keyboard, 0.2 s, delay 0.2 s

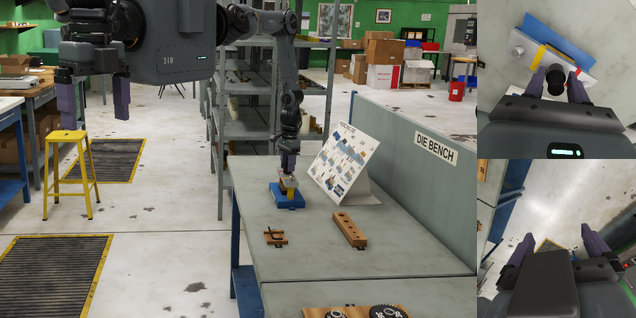R -233 170 773, 0 100 0, -61 0 -79, 94. L 218 592 1842, 0 100 0, -44 0 90, 44. Base. Camera 730, 1 29 96, 100 -3 0

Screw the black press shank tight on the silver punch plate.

L> x40
